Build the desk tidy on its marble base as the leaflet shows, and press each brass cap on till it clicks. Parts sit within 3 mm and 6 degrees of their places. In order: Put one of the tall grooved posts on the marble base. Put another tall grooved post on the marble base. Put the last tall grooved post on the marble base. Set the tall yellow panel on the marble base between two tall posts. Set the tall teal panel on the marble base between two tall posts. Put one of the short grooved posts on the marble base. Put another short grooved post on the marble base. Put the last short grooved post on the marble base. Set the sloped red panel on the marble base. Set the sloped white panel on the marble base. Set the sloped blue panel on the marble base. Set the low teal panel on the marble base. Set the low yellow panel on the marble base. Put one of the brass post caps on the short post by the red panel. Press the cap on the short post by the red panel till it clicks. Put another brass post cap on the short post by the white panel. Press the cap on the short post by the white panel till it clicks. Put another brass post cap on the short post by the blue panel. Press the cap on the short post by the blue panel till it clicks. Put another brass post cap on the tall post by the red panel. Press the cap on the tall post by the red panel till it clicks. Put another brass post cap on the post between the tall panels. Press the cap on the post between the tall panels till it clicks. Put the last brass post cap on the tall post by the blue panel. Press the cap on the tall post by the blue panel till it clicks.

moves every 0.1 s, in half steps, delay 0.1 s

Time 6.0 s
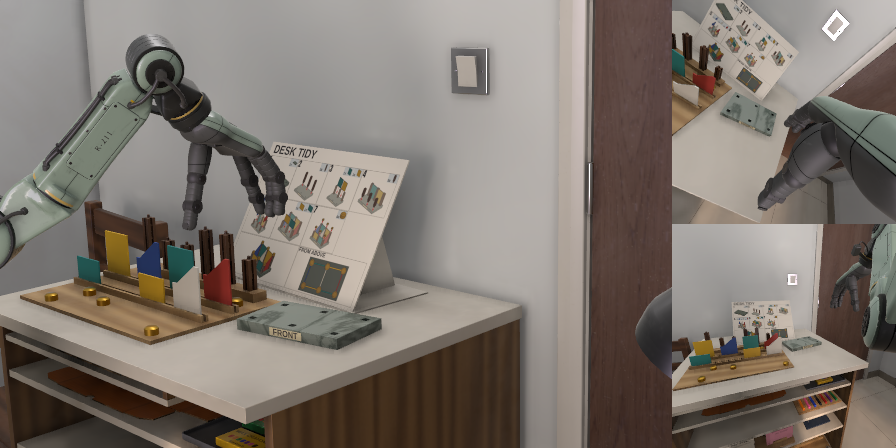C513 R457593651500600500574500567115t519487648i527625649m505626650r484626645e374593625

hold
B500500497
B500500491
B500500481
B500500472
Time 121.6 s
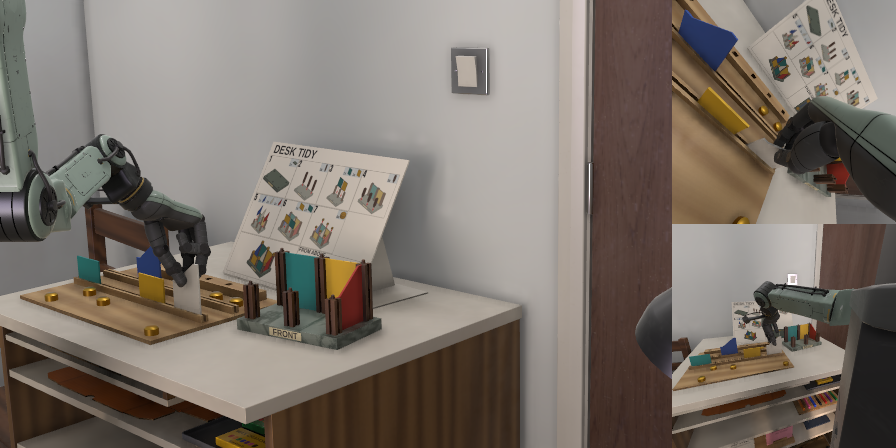C513 R428636724521596482570498571000t519548648i530566650m508566650r487549573e386583624

R508448498500494500500
R513444494500486500500r500501497
R517444493500480500500
R524450489500474500500
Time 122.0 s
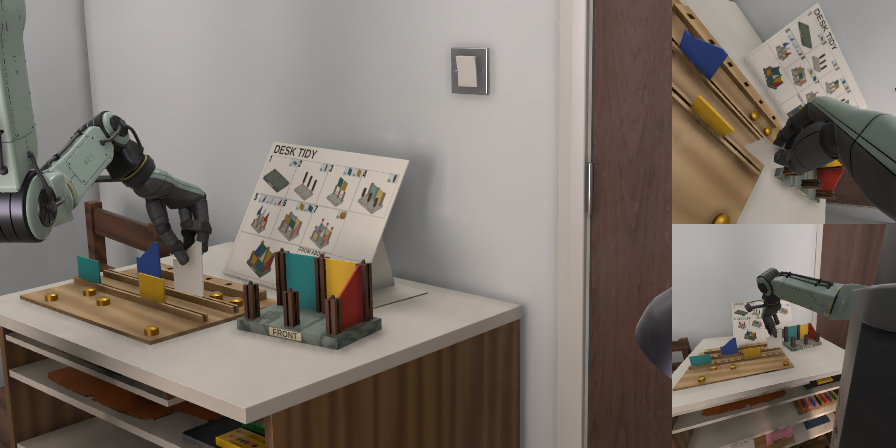C513 R430625723522596483564498577000t519548649i531566650m508566650r487550569e386583623

R532456487500468500500m500493496r499502499
R535460486500464500500
R535460486500462500500
R535460486500462500500
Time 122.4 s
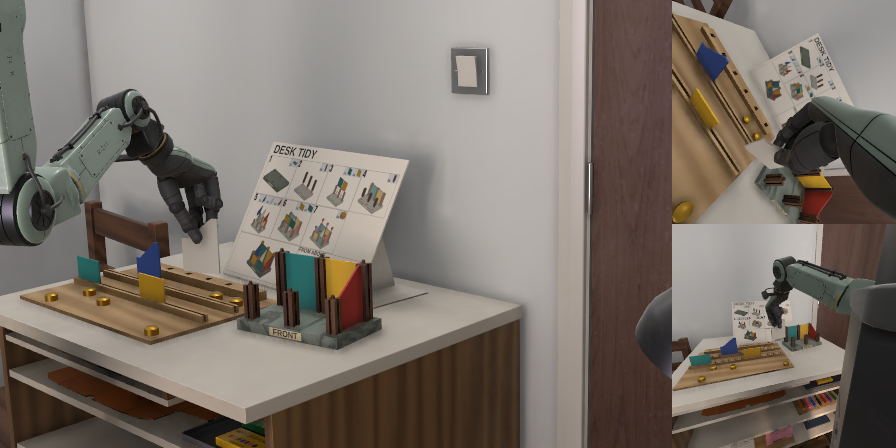C513 R437615720525596490543498590000t519547649i531566650m508566649r486551568e386583620

R535460486499464498500
R535460486499464498500
R537462485500462500500
R538462487500462500500
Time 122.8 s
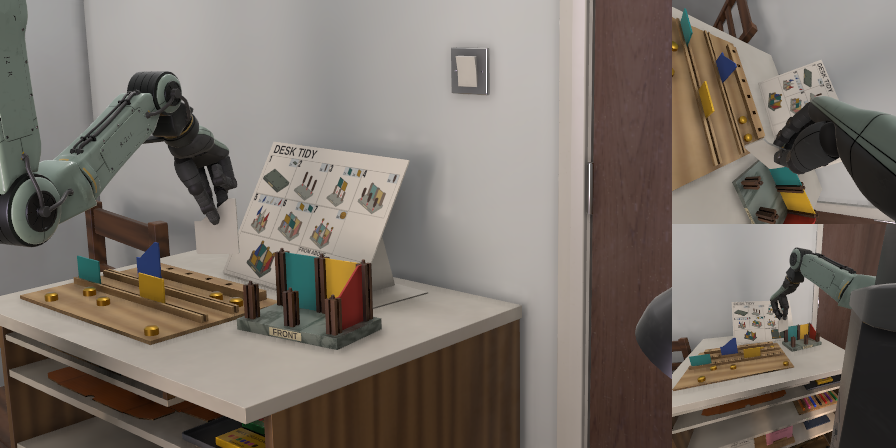C513 R445606718528596498516498599000t519547649i531566650m508566649r486552568e387583620

R535462486498464501500
R535466486498464501500
R536474488500466500500
R539484485500466500500
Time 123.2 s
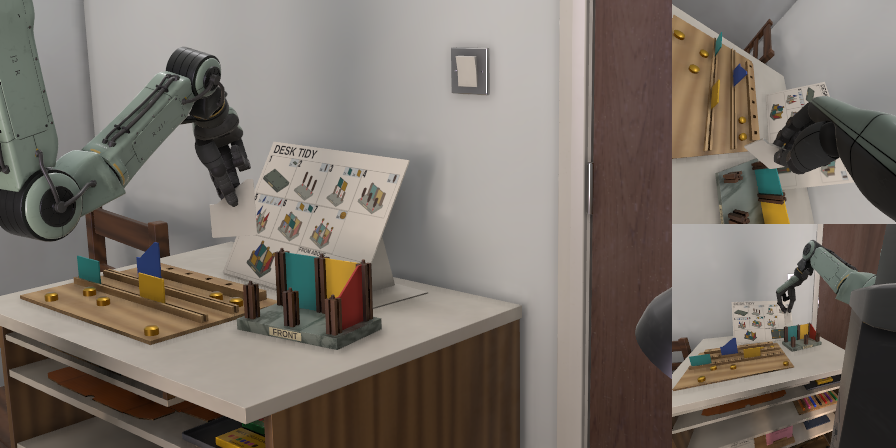C513 R452599715528596505491498600000t519547649i531566650m508566649r486552568e393583626

R543492484498464501500
R547502482498462501500
R549512482500464500500
R551516481500464500500
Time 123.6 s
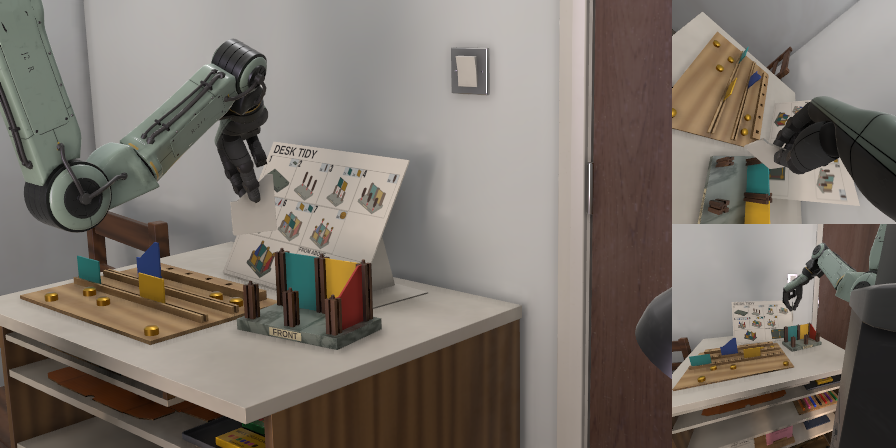C513 R463598712525596513461498592000t519547649i531566650m508566649r486552568e403581631

R551516481498462501500
R549516482498462501500
R549518482500464500500
R548518484500468500500
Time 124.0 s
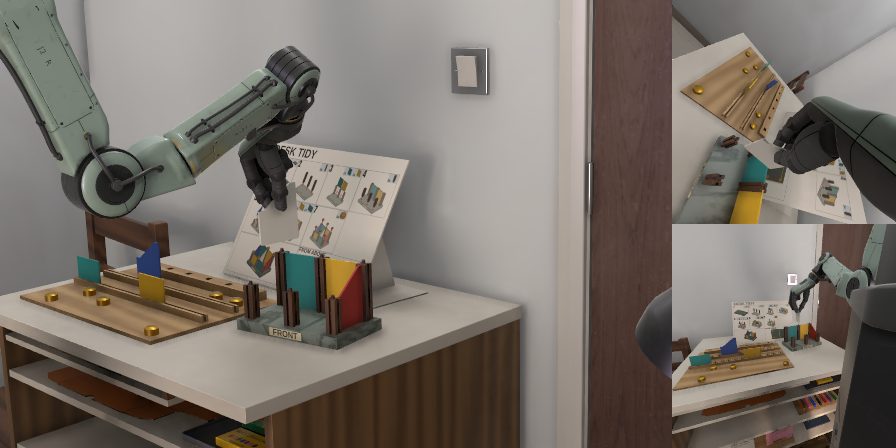C513 R473601708520596520436498577000t519548649i531566650m508566649r486552568e415577634

R542516486498470499500
R532516489498474499500
R524514491500480500500
R517512493500490500500
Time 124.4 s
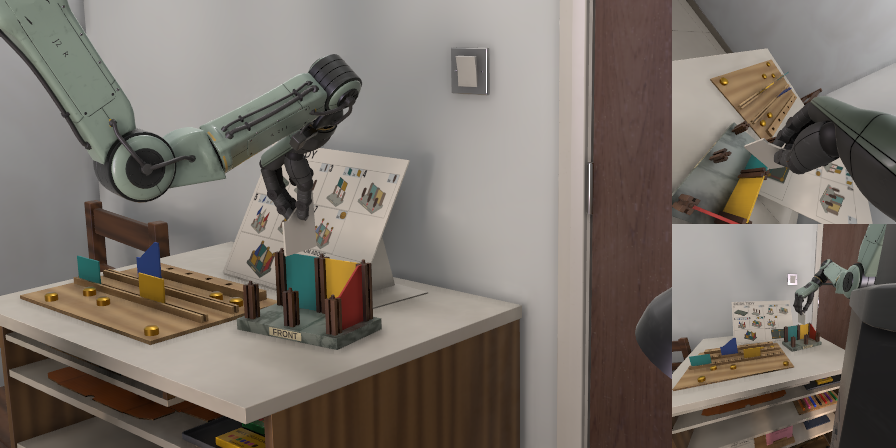C513 R482605705516596523421498561000t519547649i531566650m508566649r486552568e426572638

R509508495500496500500
R501506498
hold
R498500501498500499500
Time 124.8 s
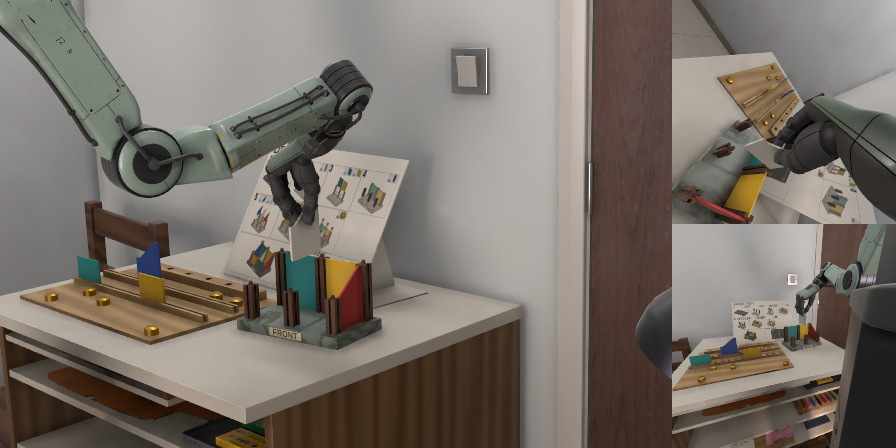C513 R483607705515596524419497558000t519547649i531566650m508566649r486552568e429571638

hold
R500500500500500500500
hold
hold
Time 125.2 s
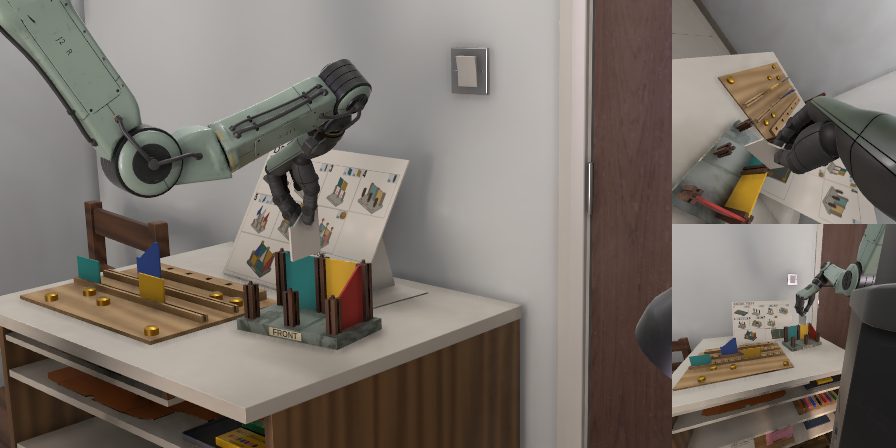C513 R483607705515596524419498558000t519547649i531566650m508566649r486552568e429571639

R501502502
R501506502501500502500
R502508501501502504500
R502512501
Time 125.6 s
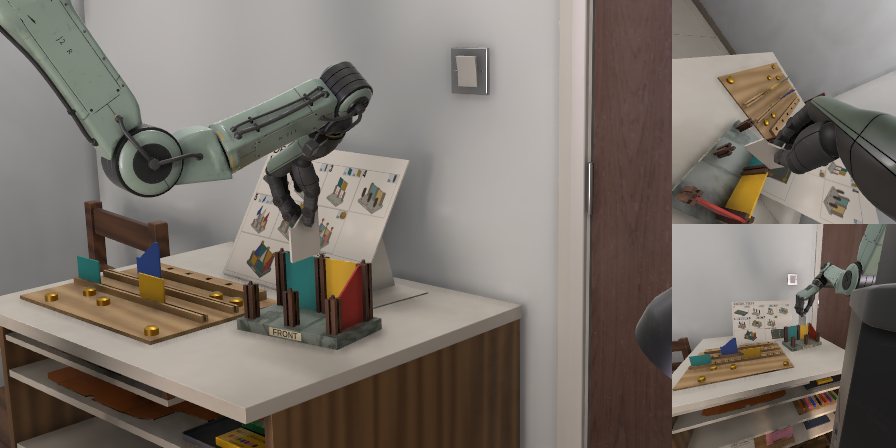C513 R483608705514596524419497558000t519547649i531566650m508566649r486552568e429570639

R501514502
R500514500
R500510500
R500508500
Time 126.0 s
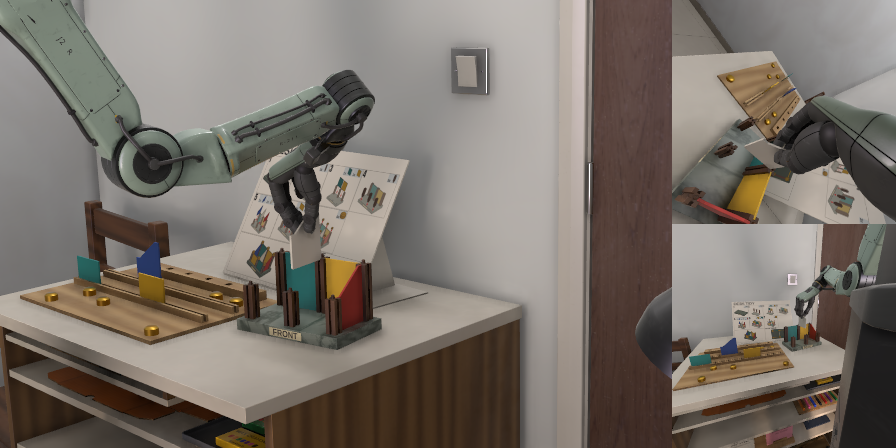C513 R484611705513596524419496559000t519547649i531566650m508566649r486552568e429571638

hold
hold
hold
R499512498
R499526498501500502500
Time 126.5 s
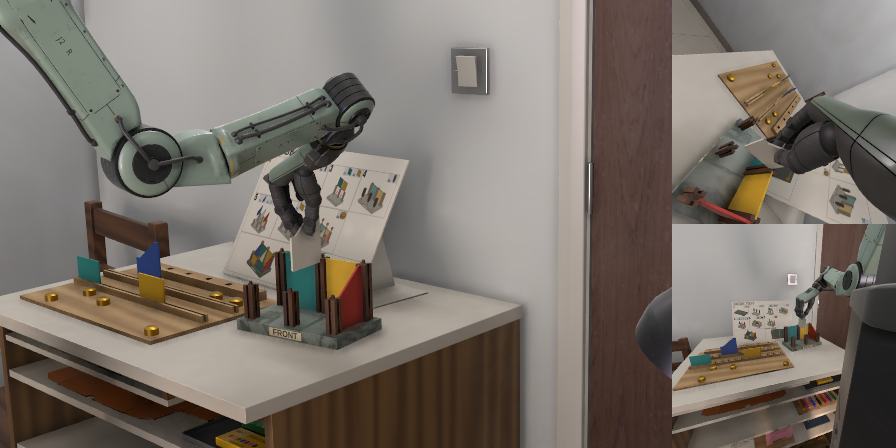C513 R484612705513596524419496559000t519547649i531566650m508566649r486552568e429571638

R500532500
R500532500t501514495m499494498r500500499
R498526501
R498518501
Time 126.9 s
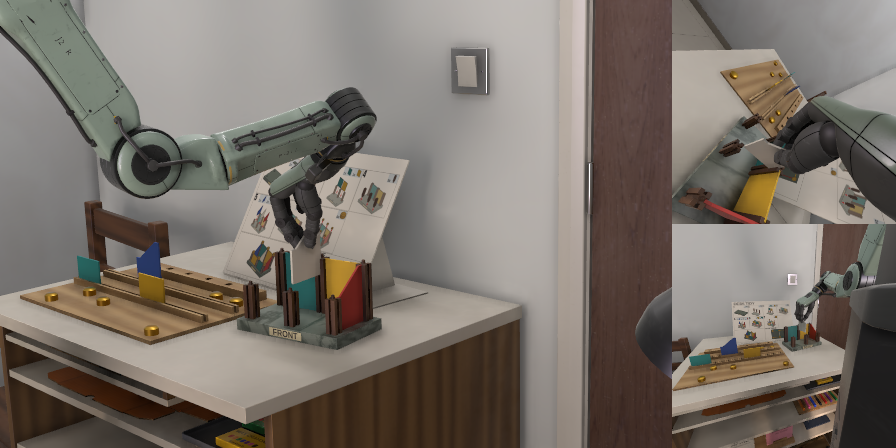C513 R484618705512596524419496559000t519548649i531566650m508566650r486552568e428571638

R500512500
R500510500
hold
hold
